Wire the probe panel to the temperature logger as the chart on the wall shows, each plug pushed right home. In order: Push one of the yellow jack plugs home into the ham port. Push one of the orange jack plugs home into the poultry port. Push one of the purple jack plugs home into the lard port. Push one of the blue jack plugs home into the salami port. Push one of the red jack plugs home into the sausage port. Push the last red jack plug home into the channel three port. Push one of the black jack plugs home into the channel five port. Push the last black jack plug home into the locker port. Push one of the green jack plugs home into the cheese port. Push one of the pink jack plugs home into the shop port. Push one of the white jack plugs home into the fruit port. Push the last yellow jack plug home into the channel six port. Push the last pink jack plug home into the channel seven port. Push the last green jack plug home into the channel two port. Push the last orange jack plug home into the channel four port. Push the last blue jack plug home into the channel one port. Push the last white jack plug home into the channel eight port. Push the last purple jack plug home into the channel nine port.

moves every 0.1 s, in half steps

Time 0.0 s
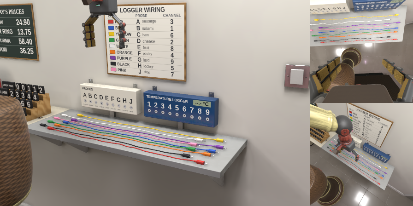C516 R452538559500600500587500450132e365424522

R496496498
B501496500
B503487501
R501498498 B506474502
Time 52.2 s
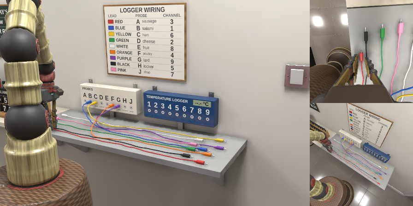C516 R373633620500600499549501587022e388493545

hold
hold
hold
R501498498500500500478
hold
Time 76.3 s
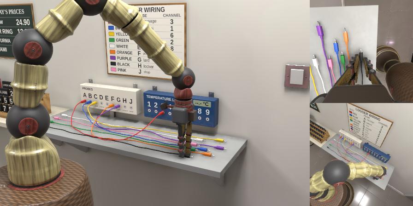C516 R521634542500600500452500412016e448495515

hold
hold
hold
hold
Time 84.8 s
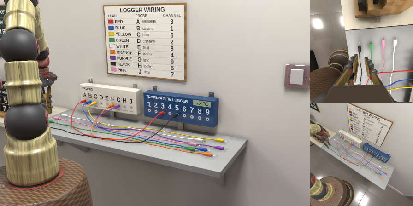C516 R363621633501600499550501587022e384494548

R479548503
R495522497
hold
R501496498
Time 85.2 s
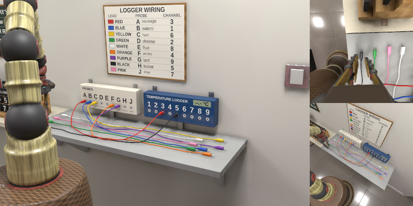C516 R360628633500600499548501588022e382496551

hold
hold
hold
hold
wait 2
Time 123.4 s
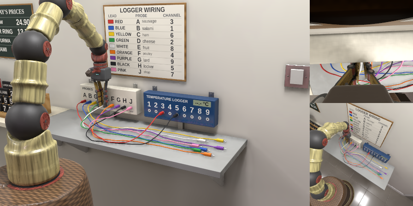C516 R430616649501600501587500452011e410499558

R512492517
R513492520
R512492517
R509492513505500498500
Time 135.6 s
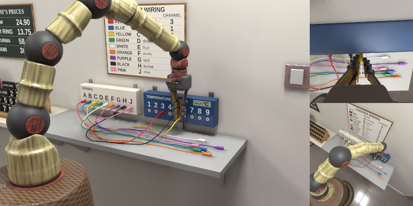C516 R520616594500600502587501452011e447498535

R504496511
R503496513
R504496511
R503494508
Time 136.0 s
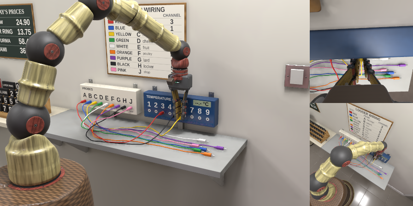C516 R521616596500600501587501451011e448499536

R503496508
hold
hold
hold
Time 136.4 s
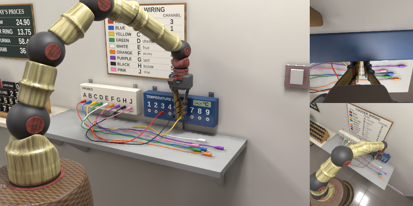C516 R522616597500600501587501452011e449500537

hold
R502494505
R505494512
R509492518
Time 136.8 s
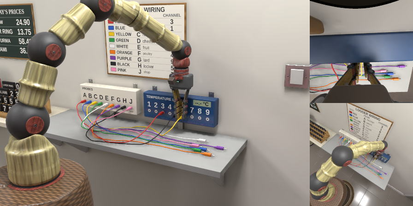C516 R522616597499600500587501452011e449500538

R510492521
R511492523
R507492517
R509492518
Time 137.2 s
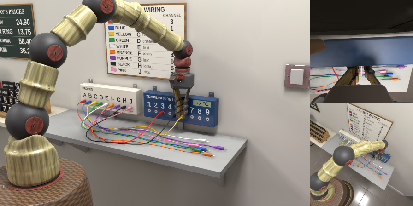C516 R523616598499600499587501452011e451502539

hold
hold
R503494508
R497496501507500495511
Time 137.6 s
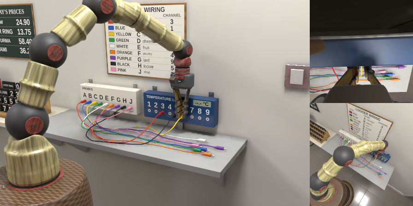C516 R523616598499600500588501452011e451502540

hold
R497496501
hold
hold
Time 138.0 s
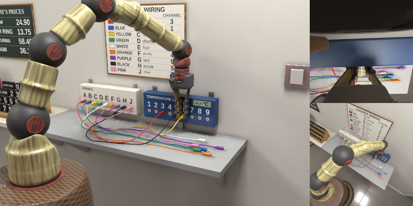C516 R523616599500600502588500452019e450501538

hold
R496494496
hold
hold
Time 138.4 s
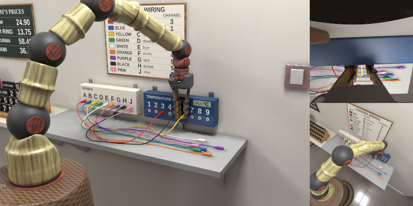C516 R523616599501600502588500452022e449500538

hold
hold
R496488494500502500500
R493478483500506500500
R488470458500516500500
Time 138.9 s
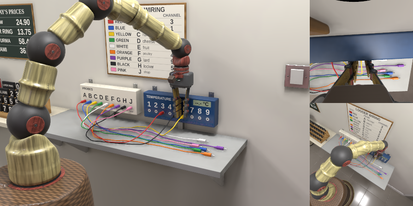C516 R523613596501600502586500449022e448499536

R484472434500532500500
R489480419499550502500
R497492416499562502500
R508498421499570502500
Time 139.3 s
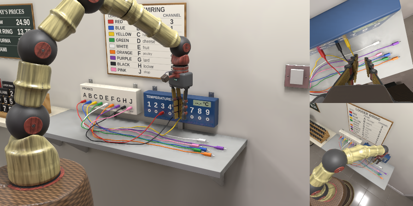C516 R521611579501600502561501421022e444494527

R512498428497572501500
R513496430497572501500
R513496430497572501500
R514496431499574502500
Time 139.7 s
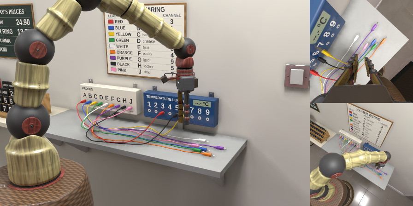C516 R524610567501600501519501402022e443492521

R515500434499574502500
R522508446498572499500
R527522460498568499500
R528550476497558501500
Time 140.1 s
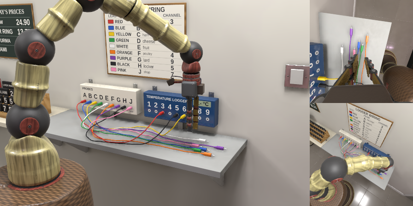C516 R530614555500600501462501408022e446492517

R524574488497546501500
R513570496498528499500
R504546497501512498500
R496518498
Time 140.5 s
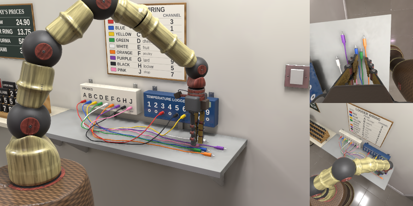C516 R533628554499600500446500416022e454498520

R496502498501500498500
hold
hold
R497498501
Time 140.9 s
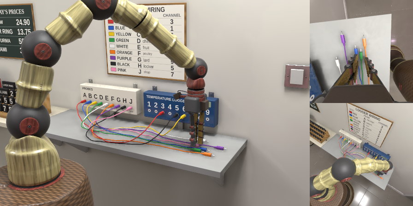C516 R533628553500600500446500416022e454498520

hold
hold
hold
R505498503
R514502507
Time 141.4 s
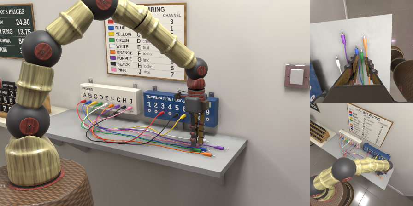C516 R534628554500600500446500416022e454499520

R518508509500498500500
R512516508
R506516505
R499512502
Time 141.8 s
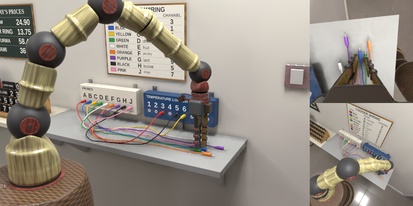C516 R537631556500600500447500415022e458502522

R493506501
R487504504
R479504512
R470504514
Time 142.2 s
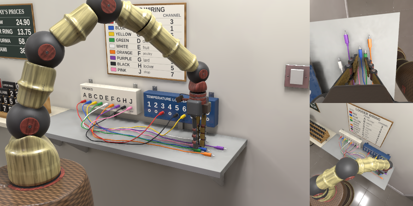C516 R536631557501600500447501415022e457501522

R468504515
R469504513
R474504512
R480502508
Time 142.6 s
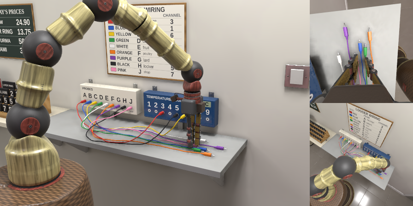C516 R531631560501600500447501415022e454500523

R487496504
R491488500
R494480495
R496476489
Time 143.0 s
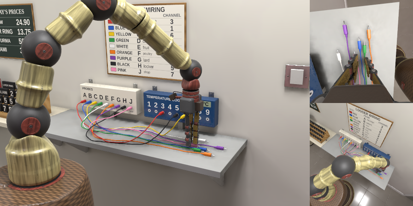C516 R529630560500600500447500415022e453499523

R495480484
R493488483500502500500
R494492486
R496496489
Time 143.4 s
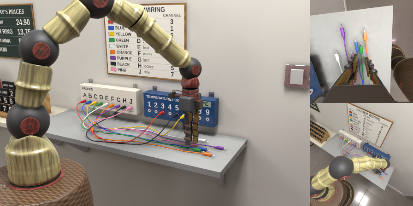C516 R529628557500600500446500416022e451497521

hold
hold
hold
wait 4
R514498498
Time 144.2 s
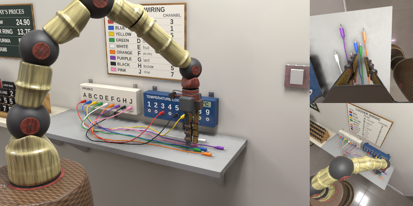C516 R529628557500600500446500416022e451497521

R531500496
R538508495500502500500
R531516496
R517516497
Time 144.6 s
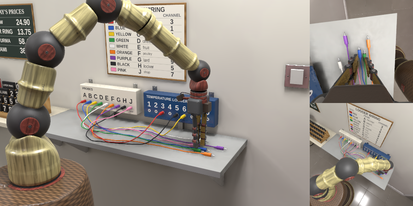C516 R537631556500600500445500416022e457501522

R505512498
R493506501
R487502504
R479502512
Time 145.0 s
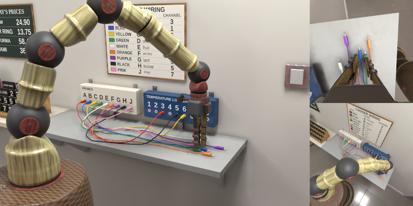C516 R536631556501600500445501416022e458502522

R472502515
R470502516
R470502514
R476502512
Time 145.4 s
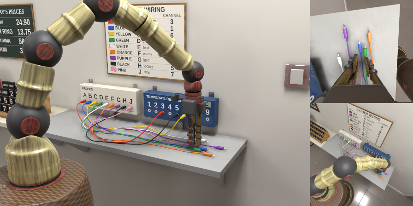C516 R531631560501600500445501416022e455500523

R480502508
R487494504
R491488500
R492480498
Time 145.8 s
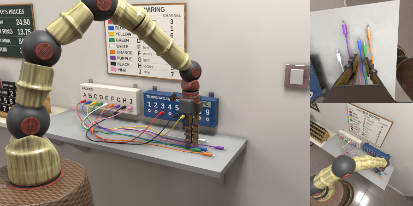C516 R529631561500600500445500416022e453499523

R487476496
R478480496
R474488494500498500500
R479492496
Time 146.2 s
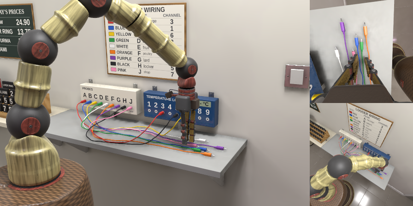C516 R525628560501600500446500416022e450497522

R486494497
hold
hold
hold
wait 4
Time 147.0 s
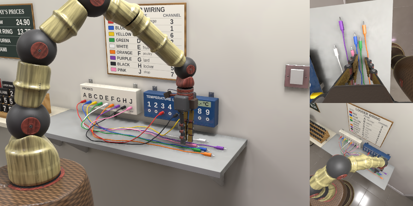C516 R524628560500600500446500416022e449496521

R504496506500494500500
R513496513500488500500
R522498522500484500500
R525498526500480500500
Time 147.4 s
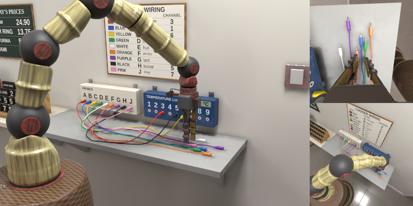C516 R528628563500600500454500411022e451498523

R519496521500484500500
R509496509
R500496500501498498500
hold
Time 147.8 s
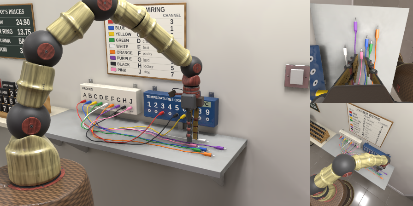C516 R530628565500600500459500409022e453499525

hold
R498496499500500500500
hold
hold
hold
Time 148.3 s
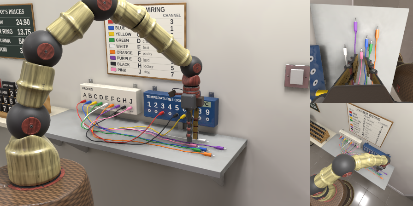C516 R530628565500600500459500409022e453499525

R496506498500502500500
R495514497500504500500
R495522497
R496522498
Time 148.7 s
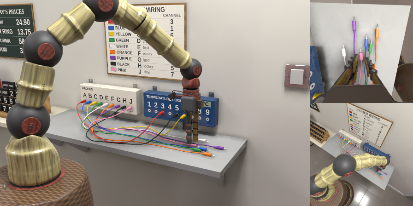C516 R530630565500600500457500410022e454500525

R496518498
R497508501
R497500501
hold
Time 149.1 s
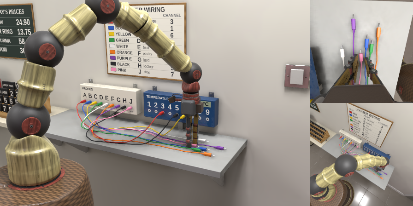C516 R530634565500600500457500410022e455502526

R498498499500500500478
hold
hold
hold
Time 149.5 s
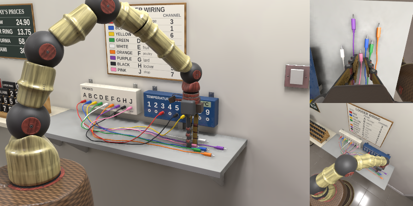C516 R530634565500600500457500410019e455502526

hold
hold
hold
hold
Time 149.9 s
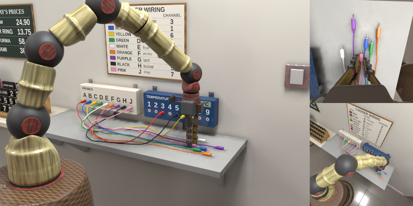C516 R530634565500600500457500410011e455502526

hold
hold
R496478503500492500500
R496458509501482498500
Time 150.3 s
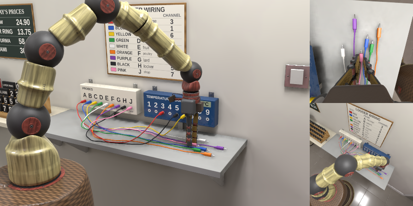C516 R530633565500600500459500409011e455501526

R496428518501464498500
R494416526500448500500
R495426533500436500500
R494450535500430500500
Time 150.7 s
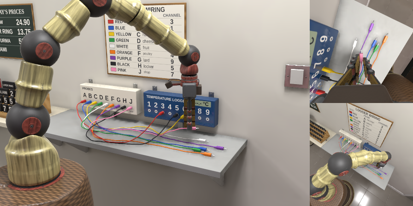C516 R529617571501600500499500400011e449496525

R494476535500428500500
R495490536500428500500
R493498537500430500500
R491498536503430499500
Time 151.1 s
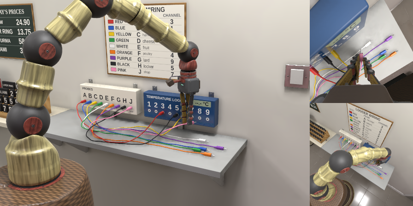C516 R528616579500600500549500413011e449497528

R491496536503428499500
R494494535501430498500
R497496532501442498500
R500498531501456498500
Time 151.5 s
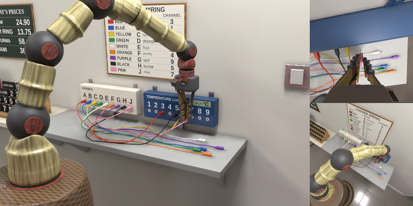C516 R527615586501600501583500444011e450498532

R502498523500474500500
R502496514500488500500
hold
hold
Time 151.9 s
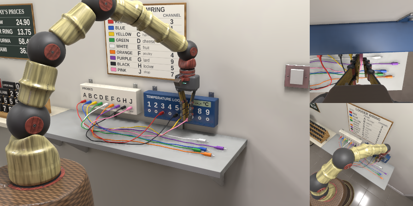C516 R528615589500600501587500451011e451500534

R498496499
hold
hold
R496496498500498500500
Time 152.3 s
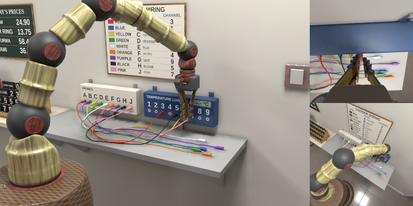C516 R528616589500600501587500451011e451500534

R496496498
hold
hold
R499496502
R501494507
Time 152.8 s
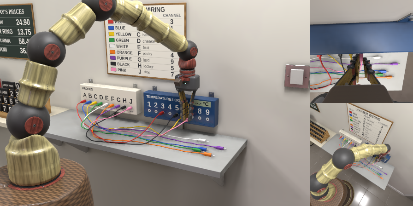C516 R528615589500600501588500452011e451500534

R502494510
R503496508
R503498508
R502496505
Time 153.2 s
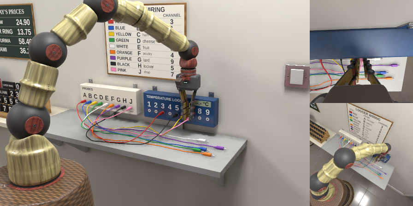C516 R529615591500600501588500452011e452501535

R500494504
hold
hold
R503494508
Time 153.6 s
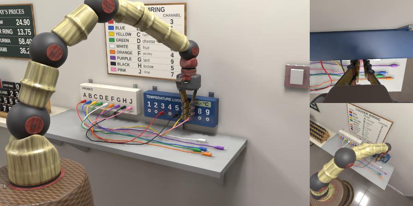C516 R530615592500600501588500452011e452501535

R505494516
R508492520
R506492519
R508492520504500497500
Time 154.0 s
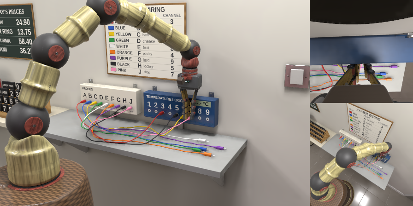C516 R531615594499600500588501452011e454503537

R508492520
hold
hold
R501494507
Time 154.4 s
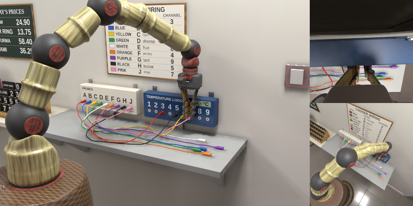C516 R531615594499600500588501452011e455504538

R499496502504500496511
R497496501
hold
hold
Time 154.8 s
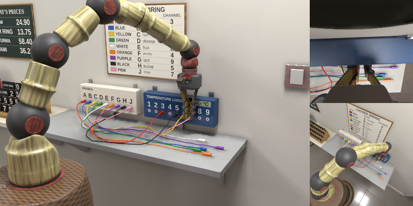C516 R531615594501600501588500452012e454503537

hold
hold
hold
hold
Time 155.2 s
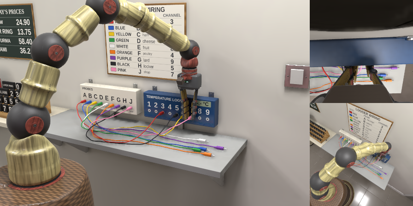C516 R531615594501600501588500452022e453502537

hold
hold
hold
R498486490500510500500
R496476478500522500500
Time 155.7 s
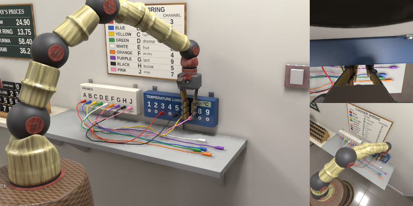C516 R531615594501600501586500450022e453502536

R493470456500540500500
R491474437499556502500
R496482428499568502500
R496492427499574502500
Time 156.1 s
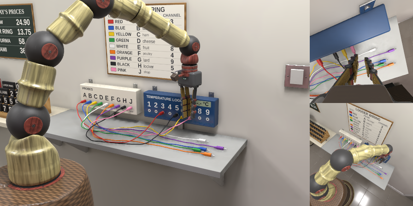C516 R530610582501600501562501421022e450497529

R499498430499578502500
R500496433500578500500
R500496433500578500500
R502498434497578501500
